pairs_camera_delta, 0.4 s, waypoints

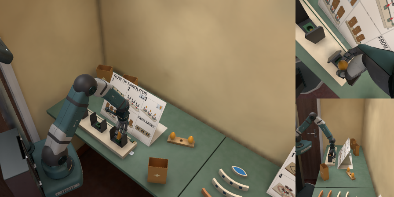R -171 216 1710, -33 92 19, 41 -4 91, 38, tips 16 22 124, 25 75 125, 6 76 125. Base. Camera 1451, 2 -71 -70

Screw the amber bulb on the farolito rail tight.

position x=-2 y=+0 z=+0 rotation rx=+0.7 ry=-19.8 rz=-19.8 grip=-19 thumb thumb_x=-1 thumb_y=+4 thumb_z=+0 index index_x=-1 index_y=-6 index_z=+0 middle middle_x=+0 middle_y=-2 middle_z=-1 | base forward=+0 left=+0 turn_left=+0.0
